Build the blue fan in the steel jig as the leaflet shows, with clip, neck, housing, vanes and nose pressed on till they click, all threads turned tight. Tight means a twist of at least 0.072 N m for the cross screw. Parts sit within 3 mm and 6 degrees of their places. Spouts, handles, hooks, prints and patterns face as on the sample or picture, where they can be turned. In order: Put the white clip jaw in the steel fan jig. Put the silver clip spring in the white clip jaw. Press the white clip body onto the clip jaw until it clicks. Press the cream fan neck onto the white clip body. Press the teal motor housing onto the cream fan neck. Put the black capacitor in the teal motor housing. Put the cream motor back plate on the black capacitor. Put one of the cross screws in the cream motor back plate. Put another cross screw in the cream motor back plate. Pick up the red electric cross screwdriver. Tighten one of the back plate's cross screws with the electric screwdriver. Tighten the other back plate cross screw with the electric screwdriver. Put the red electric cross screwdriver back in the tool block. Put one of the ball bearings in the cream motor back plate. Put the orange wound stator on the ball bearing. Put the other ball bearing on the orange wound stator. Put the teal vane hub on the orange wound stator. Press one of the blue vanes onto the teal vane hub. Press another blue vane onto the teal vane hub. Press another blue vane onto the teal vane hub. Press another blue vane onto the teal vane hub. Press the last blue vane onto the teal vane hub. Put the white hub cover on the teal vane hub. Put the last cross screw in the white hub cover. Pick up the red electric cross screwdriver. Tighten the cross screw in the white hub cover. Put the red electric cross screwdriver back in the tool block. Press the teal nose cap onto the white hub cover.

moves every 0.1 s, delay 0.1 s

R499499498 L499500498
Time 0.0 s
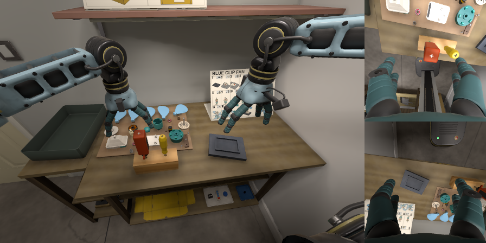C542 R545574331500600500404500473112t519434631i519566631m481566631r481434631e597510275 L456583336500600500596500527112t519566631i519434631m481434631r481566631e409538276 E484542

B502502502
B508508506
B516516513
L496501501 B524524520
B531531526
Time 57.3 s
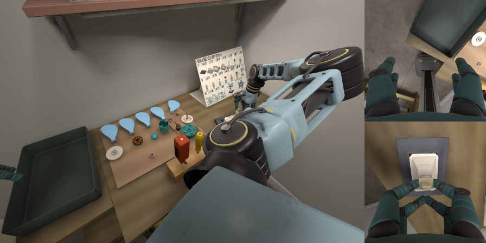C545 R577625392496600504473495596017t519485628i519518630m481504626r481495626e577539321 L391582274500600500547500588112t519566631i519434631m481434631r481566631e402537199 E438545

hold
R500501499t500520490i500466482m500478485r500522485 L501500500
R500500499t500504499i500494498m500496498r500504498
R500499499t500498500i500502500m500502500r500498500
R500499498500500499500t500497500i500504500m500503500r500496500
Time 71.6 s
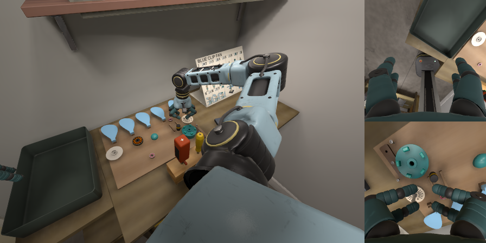C546 R497631385500600499401500486023t519480608i519519608m481520609r481481608e556550343 L392582273500600500547500588112t519566631i519434631m481434631r481566631e403537198 E438545

R495515501
R499506500501499500500
R501501499
hold
hold
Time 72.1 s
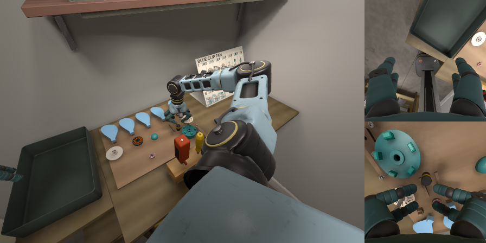C546 R493638386500600500402500478024t519480609i519520609m481521609r481480609e551555346 L392582273500600500547500588112t519566631i519434631m481434631r481566631e402537198 E438545

R500506499
R499512499
R498514499
R499512499
hold
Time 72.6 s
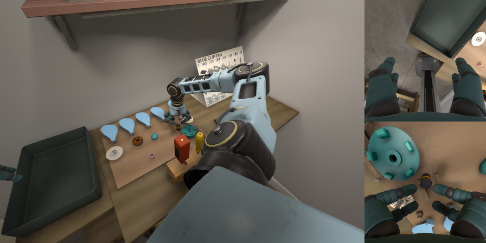C546 R493642386500600500402500478024t519480609i519520609m481521609r481480609e550556346 L392582273500600500547500588112t519566631i519434631m481434631r481566631e402537198 E438545

hold
hold
hold
R500500499t500505500i500495500m500495500r500505500
hold
R500500498501500500500t500505500m500495500r500505500
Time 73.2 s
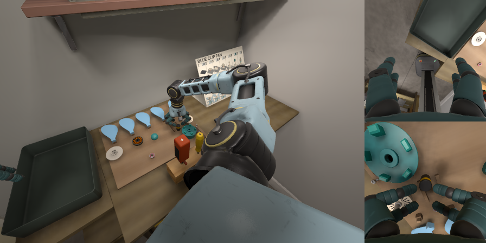C546 R493644387500600500402500478023t519480609i519520609m481520609r481480609e550557346 L392582273500600500547500588112t519566631i519434631m481434631r481566631e402537198 E438545

Rt500505500i500495500m500495500r500505500
Rt500505500i500495500m500495500r500505500
Rt500503500i500498500m500495500r500505500
R500499499t500499500i500501500m500495500r500505500
Rm500495500r500505500
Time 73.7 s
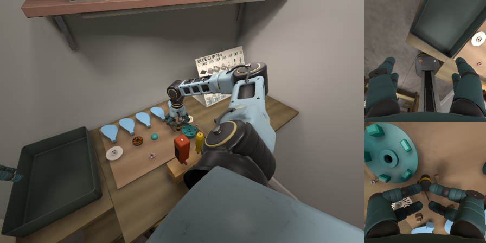C546 R493644386500600501402500478011t519487610i519514609m481512609r481489609e550557346 L392582273500600500547500588112t519566631i519434631m481434631r481566631e402537198 E438545

Rm500495500r500505500
Rm500495500r500505500
Rt500502499i500498499m500499499r500501499
Rt500503498i500495497m500498497r500502497
Rm500498497
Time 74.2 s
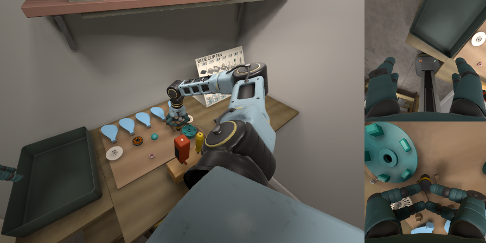C546 R492644386500600501402500478013t519486609i519515609m481507609r481493609e550557346 L392582273500600500547500588112t519566631i519434631m481434631r481566631e402537198 E438545

Rt500503499m500497498r500503498
Rt500503498i500495498m500497498r500503498
R501498499t500504498i500494497m500496498r500504498
R501497499m500496497r500504497
R501495499t500505497i500493496m500495497r500505497
R501488499500501500500
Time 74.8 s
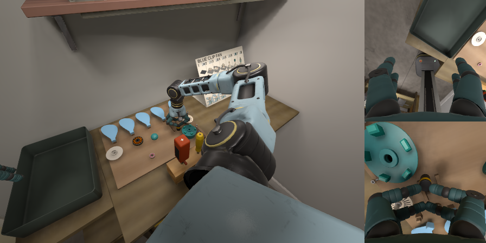C546 R493644386500600501402500478011t519487609i519514609m481506608r481494608e550557346 L392582273500600500547500588112t519566631i519434631m481434631r481566631e402537198 E438545

R504478499i500491495m500494496r500506496
R515467500500505500500
R528459501500509500500t500506496i500490493m500493495r500507495
R543459502500512500500
R552462504500514500500t500507495i500489492m500492494r500508494
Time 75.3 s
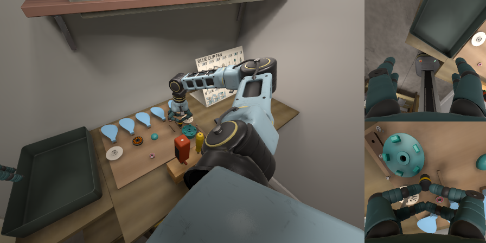C546 R497634387500600501401500483011t519487609i519514609m481506608r481495607e555551344 L392582273500600500547500588112t519566631i519434631m481434631r481566631e403537198 E438545

R558467505500515500500
R561470505500515500500e526475474
R562471505500515500500
R562472505500515500500
R562472505500516499500i500488491
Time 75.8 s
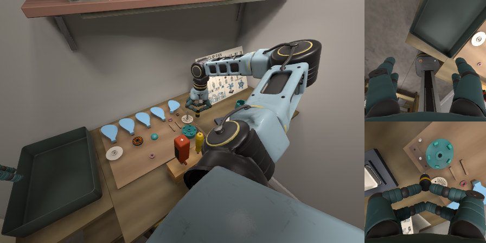C546 R521620389500600501400500505011t519487609i519514609m481506608r481495607e567538332 L392582273500600500547500588112t519566631i519434631m481434631r481566631e402537198 E438545

R562472505500515499500
R562472504500515499500
R562472505500515500500
R562472505500515500500
R561474505500515500500
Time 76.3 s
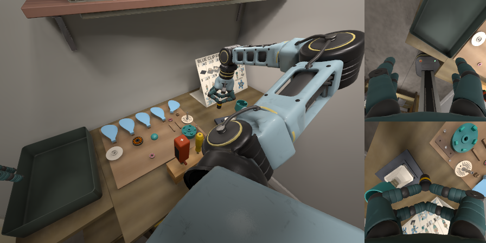C546 R548608392500600501404500528011t519487609i519514609m481506608r481495607e574532322 L392582273500600500547500588112t519566631i519434631m481434631r481566631e402537198 E438545

R558479504500514499500
R553486504500512499500
R540497503500508499500
R526507501500505499500
R512509500
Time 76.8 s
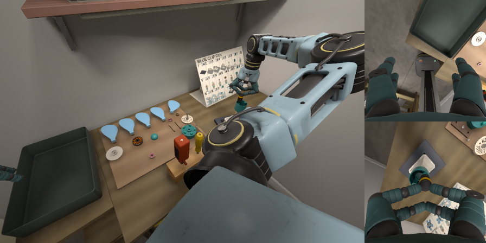C546 R572600394500600501411499546011t519487609i519514609m481506608r481495607e576532318 L391582273500600500547500588112t519566631i519434631m481434631r481566631e402537198 E438545

hold
hold
hold
hold
R501501499502500501500
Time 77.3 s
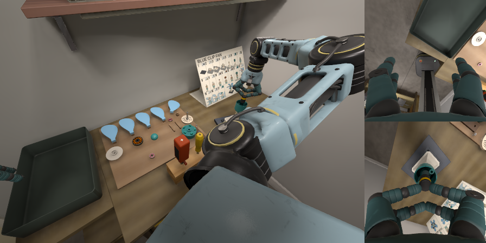C546 R575602395501600501412500547011t519487609i519514609m481506608r481495607e576533319 L391582273500600500547500588112t519566631i519434631m481434631r481566631e402537198 E438545

R501504499503500502500
R501506499
R500506498501500502500
R500505499
R500505499
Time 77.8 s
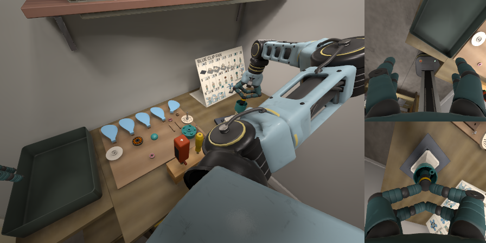C546 R575605395499600503412497548011t519487609i519514609m481506608r481495607e577534318 L391582273500600500547500588112t519566631i519434631m481434631r481566631e402537198 E438545

R500506499
R500506498
R500505498
R501505499
R501505499
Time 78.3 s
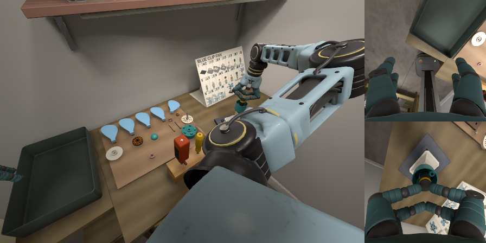C546 R575607395498600503412497548011t519487609i519514609m481506608r481495607e577535318 L391582273500600500547500588112t519566631i519434631m481434631r481566631e402537198 E438545

R501506499
R500506498
R500505498
R500505498
R500505499
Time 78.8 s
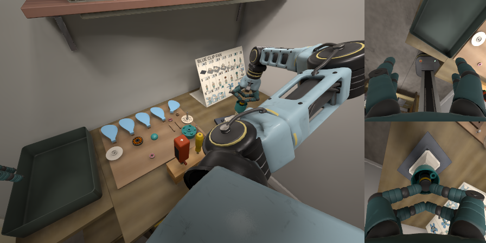C546 R575610395498600503412497548011t519487609i519514609m481506608r481495607e577535318 L391582273500600500547500588112t519566631i519434631m481434631r481566631e402537198 E438545

R500506499
R500506499
R500506499
R500505499
hold
